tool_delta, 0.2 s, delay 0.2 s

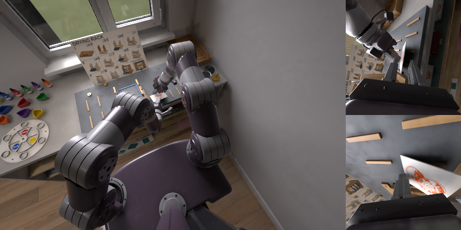R -124 745 567, -50 87 6, 41 29 -86, 0. L -84 704 458, 3 45 89, 20 87 -44, 30. Base. Camera 786, 0 89 47, 100 0 0

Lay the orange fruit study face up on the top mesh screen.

R500500500 L501496536497499499500 B500500500
